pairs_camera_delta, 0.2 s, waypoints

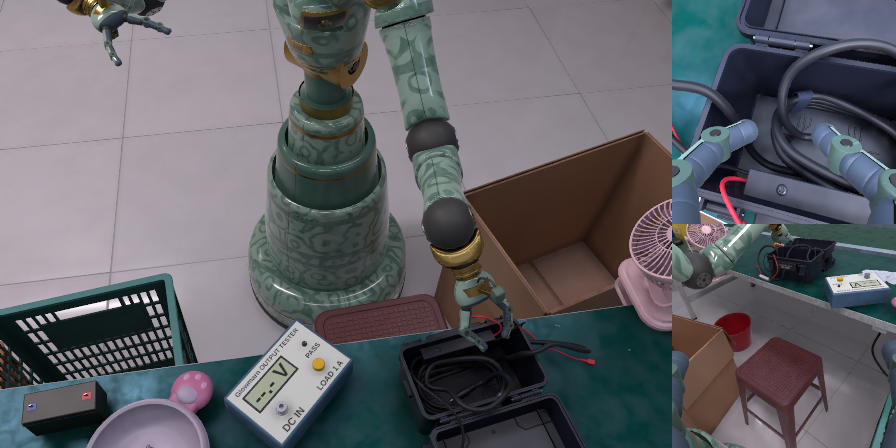R -306 -281 938, 75 64 -18, -64 63 -44, 83, tips 0 -50 96, 0 49 97. L 212 153 800, 39 89 22, -88 43 -19, 24, tips 0 18 96, 0 -17 96. Camera 850, 1 -60 -80

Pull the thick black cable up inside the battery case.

R: position x=+0 y=+0 z=+0 | L: position x=+6 y=+14 z=+9 rotation rx=+0.1 ry=-0.3 rz=-0.4 grip=+1 thumb thumb_x=+0 thumb_y=+0 thumb_z=+0 index index_x=+0 index_y=+0 index_z=+0
